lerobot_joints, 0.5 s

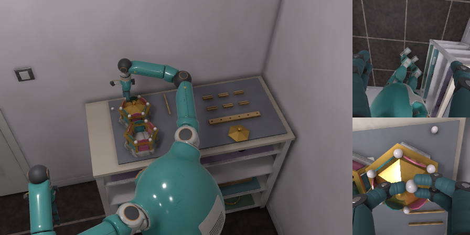R joints 106 84 -74 84 -76 94 -107, 530 -389 167, 2 3 -100, 67 -74 -1, 10, tips 0 -16 130, 12 12 130, -12 11 131. L joints 124 101 -69 115 -59 111 4, 355 340 287, 0 1 -100, 73 -69 -1, 126, tips 0 75 145, 12 -74 147, -12 -74 147. Torso joints 436. Base. Camera -421 714 1682, 33 -56 -76, -86 -51 1
{"right_j1.pos": 105.6, "right_j2.pos": 84.2, "right_j3.pos": -74.4, "right_j4.pos": 84.3, "right_j5.pos": -76.2, "right_j6.pos": 94.4, "right_j7.pos": -107.1, "right_grip.pos": 8, "right_thumb_x.pos": 0.0, "right_thumb_y.pos": -15.8, "right_thumb_z.pos": 129.7, "right_index_x.pos": 11.5, "right_index_y.pos": 11.8, "right_index_z.pos": 130.3, "right_middle_x.pos": -11.5, "right_middle_y.pos": 11.3, "right_middle_z.pos": 130.6, "left_j1.pos": 123.9, "left_j2.pos": 101.0, "left_j3.pos": -69.3, "left_j4.pos": 114.7, "left_j5.pos": -58.5, "left_j6.pos": 110.5, "left_j7.pos": 4.2, "left_grip.pos": 100, "left_thumb_x.pos": 0.0, "left_thumb_y.pos": 75.1, "left_thumb_z.pos": 145.4, "left_index_x.pos": 11.5, "left_index_y.pos": -74.0, "left_index_z.pos": 146.6, "left_middle_x.pos": -11.5, "left_middle_y.pos": -74.1, "left_middle_z.pos": 146.5, "t1.pos": 435.6, "forward.pos": 0.0, "left.pos": 0.0, "turn_left.pos": 0.0}

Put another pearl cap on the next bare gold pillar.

{"right_j1.pos": 104.6, "right_j2.pos": 88.5, "right_j3.pos": -71.2, "right_j4.pos": 100.2, "right_j5.pos": -73.7, "right_j6.pos": 93.6, "right_j7.pos": -116.2, "right_grip.pos": 7, "right_thumb_x.pos": 0.0, "right_thumb_y.pos": -14.7, "right_thumb_z.pos": 129.3, "right_index_x.pos": 11.5, "right_index_y.pos": 10.7, "right_index_z.pos": 130.0, "right_middle_x.pos": -11.5, "right_middle_y.pos": 10.6, "right_middle_z.pos": 130.7, "left_j1.pos": 123.9, "left_j2.pos": 101.1, "left_j3.pos": -69.3, "left_j4.pos": 114.7, "left_j5.pos": -58.5, "left_j6.pos": 110.5, "left_j7.pos": 4.2, "left_grip.pos": 100, "left_thumb_x.pos": 0.0, "left_thumb_y.pos": 75.1, "left_thumb_z.pos": 145.4, "left_index_x.pos": 11.5, "left_index_y.pos": -74.0, "left_index_z.pos": 146.6, "left_middle_x.pos": -11.5, "left_middle_y.pos": -74.1, "left_middle_z.pos": 146.5, "t1.pos": 435.6, "forward.pos": -0.1, "left.pos": -0.1, "turn_left.pos": 0.0}
